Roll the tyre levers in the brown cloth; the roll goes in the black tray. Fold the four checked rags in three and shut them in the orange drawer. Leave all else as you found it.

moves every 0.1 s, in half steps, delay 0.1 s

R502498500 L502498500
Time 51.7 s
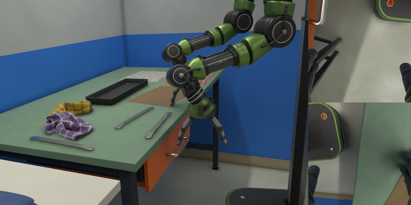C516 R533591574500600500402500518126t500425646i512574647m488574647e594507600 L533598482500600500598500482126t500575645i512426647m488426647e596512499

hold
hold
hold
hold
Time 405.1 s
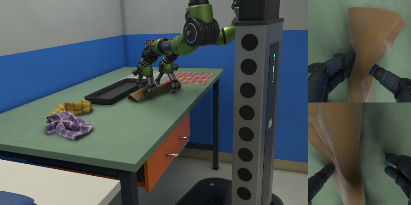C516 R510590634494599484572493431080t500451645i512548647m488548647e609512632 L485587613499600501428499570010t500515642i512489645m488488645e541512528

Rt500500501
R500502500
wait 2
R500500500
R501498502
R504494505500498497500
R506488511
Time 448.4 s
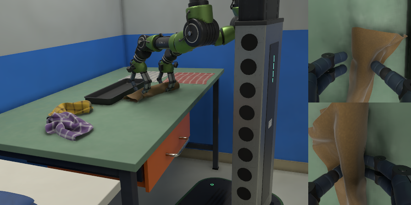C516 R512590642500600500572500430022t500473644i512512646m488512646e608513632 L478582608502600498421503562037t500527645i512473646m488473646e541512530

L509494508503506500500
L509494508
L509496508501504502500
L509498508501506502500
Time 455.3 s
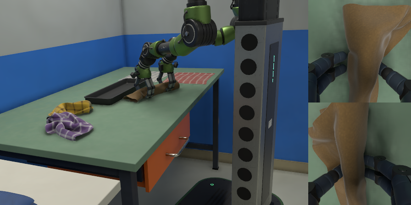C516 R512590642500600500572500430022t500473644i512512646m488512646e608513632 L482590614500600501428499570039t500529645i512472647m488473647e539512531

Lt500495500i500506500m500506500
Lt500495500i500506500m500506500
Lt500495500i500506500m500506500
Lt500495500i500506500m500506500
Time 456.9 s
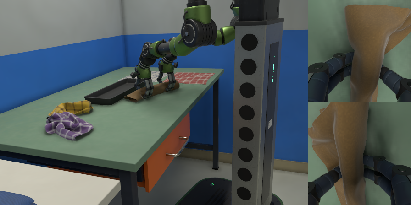C516 R512590642500600500572500430020t500473644i512511646m488511645e608513632 L482590614500600501428499570020t500524646i512487648m488486647e539512530

hold
hold
hold
hold
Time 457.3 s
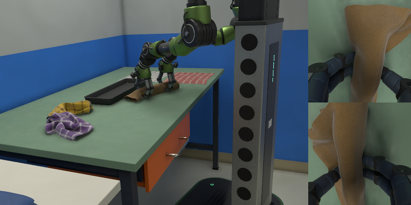C516 R512590642500600500572500430020t500474644i512511646m488510645e608513632 L482590614500600501428499570020t500524646i512487648m488487647e539512531

hold
hold
hold
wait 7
Rt500510498i500492497m500494498 L502496499t500486496i500513495m500511496
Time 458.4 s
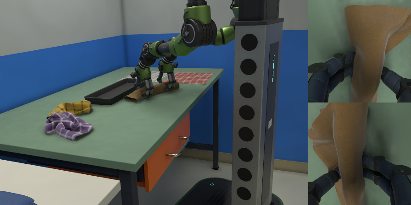C516 R512590642500600500572500430020t500474644i512511646m488510645e608513632 L482590614500600501428499570019t500524646i512487648m488487647e539512531

R502498499t500511498i500491497m500493498 L502494499t500485495
R502496499 L502492499i500514494
R502494499t500511497m500493497 L502490499
R504492499t500512497i500490496m500492497 L502488499
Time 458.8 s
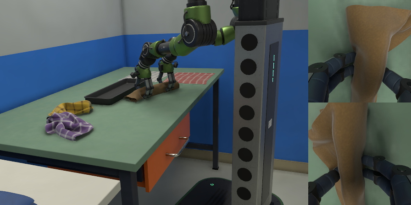C516 R512590642500600500572500430019t500474645i512511646m488510646e608513632 L482590614500600500428500570019t500523645i512487648m488487647e539512530

R504492499 L503488500
R502490499 L503488500
R502488499 L502488499
R500488500 L502488499
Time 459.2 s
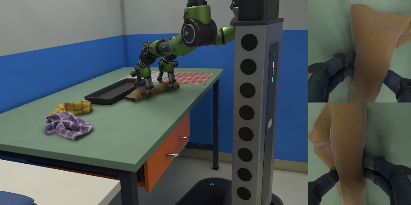C516 R512589642500600500572500430019t500475645i512511646m488510646e608513632 L482589614500600500428500570019t500523645i512487648m488487647e540512530

R502488499 L502488499
R502490499 L502490499
R502490499 L500492500
R502490499 L500492500
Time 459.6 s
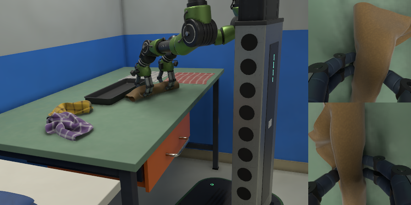C516 R512588642500600500572500430019t500475645i512511646m488510646e609513632 L482587614500600500428500570019t500523645i512487648m488487647e540512530

hold
R502494499 L502492499
hold
hold
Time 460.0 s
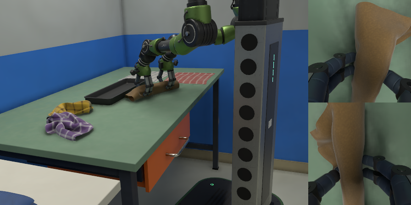C516 R512587642500600500572500430019t500475645i512511646m488510646e609513632 L482587614500600500428500570019t500523645i512487648m488487647e540512530

hold
hold
hold
hold
R503496498
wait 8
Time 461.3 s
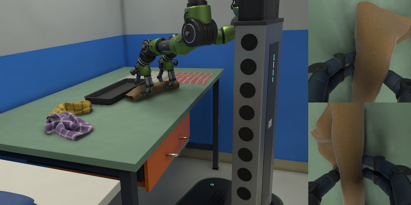C516 R512587641500600500572500430018t500475645i512511646m488510646e609513632 L482587614500600500428500570019t500523645i512487648m488487647e540512530

hold
hold
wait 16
R502494499 L503492500
R500490500 L502488499
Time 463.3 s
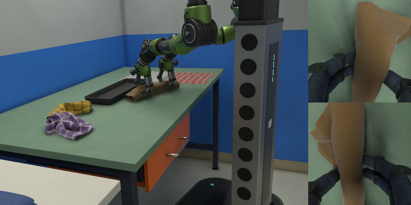C516 R512587641500600500572500430018t500475645i512511646m488510646e609513632 L482587614500600500428500570019t500523645i512487648m488487647e540512530

R498482501501498502500 L500482500500498500500
R497474502501496502500 L500474500500496500500
R492466506500494500500 L497468500500492500500
R488462507500490500500 L496462498500490500500
